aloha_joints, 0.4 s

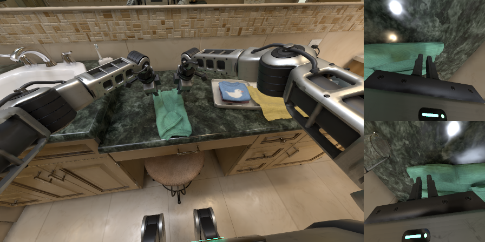R joints 90 7 -109 45 -82 51 123, 669 -52 58, 40 19 -90, -91 -6 -42, 14. L joints 77 11 -76 51 -117 66 132, 663 66 57, 42 -14 -90, 91 6 41, 10. Torso joints 315. Base. Head -6 48. Camera 118 -8 432, 67 -7 -74, -10 -99 0
[1.338, 0.191, -1.334, 0.890, -2.036, 1.145, 2.307, 0.09, 1.569, 0.130, -1.900, 0.789, -1.440, 0.889, 2.147, 0.13, 0.315, 0.000, 0.000, 0.000, -0.104, 0.836]

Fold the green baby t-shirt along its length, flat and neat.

[1.343, 0.207, -1.367, 0.922, -2.060, 1.108, 2.166, 0.12, 1.574, 0.144, -1.918, 0.830, -1.491, 0.837, 2.014, 0.13, 0.315, 0.000, 0.000, 0.000, -0.104, 0.836]
